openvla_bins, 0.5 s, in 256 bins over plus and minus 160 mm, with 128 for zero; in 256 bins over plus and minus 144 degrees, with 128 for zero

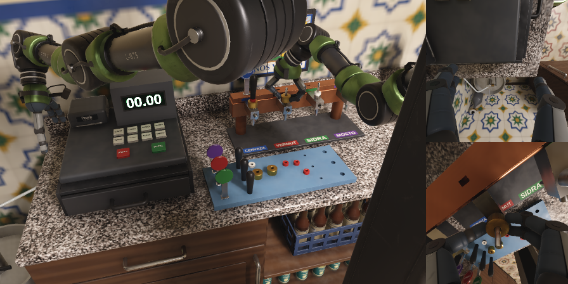R 254 -148 1195, 6 80 59, 96 12 -26, 25, tips 0 -22 127, 12 20 130, -12 21 130. L -457 -28 962, 4 80 60, 9 59 -80, 126, tips 0 75 145, 12 -74 147, -12 -74 147. Base. Camera 1687, -4 -80 -60

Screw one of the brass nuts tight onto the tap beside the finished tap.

128 128 128 128 138 136 57 128 113 135 128 143 135 128 142 133 128 128 128 128 128 128 255 128 128 128 128 128 128 128 128 128 128 128 128
